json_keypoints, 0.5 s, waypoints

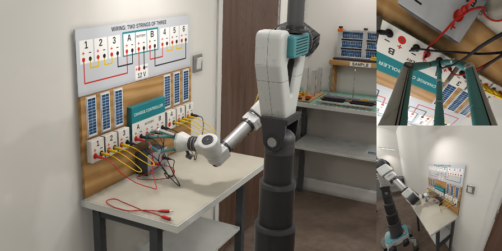R 622 -135 966, 100 1 -4, -1 100 0, 2, tips 0 -7 199, 8 5 199, -6 3 198. Base. Camera -625 1631 1631, 49 -83 -27, -86 -51 0
{"arm": {"points": [501.9, -136.0, 971.5, 621.9, -146.5, 966.2, 621.7, -124.0, 966.1], "thumb": [0.0, -6.6, 198.7], "index": [8.1, 5.3, 199.0], "middle": [-5.7, 3.3, 198.0]}, "base": [0.0, 0.0, 0.000]}

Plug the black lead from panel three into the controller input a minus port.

{"arm": {"points": [517.4, -138.6, 972.2, 637.3, -148.5, 967.0, 637.2, -128.5, 966.9], "thumb": [0.0, -0.5, 196.8], "index": [0.1, 0.3, 195.9], "middle": [1.3, -0.7, 196.0]}, "base": [0.0, 0.1, 0.000]}
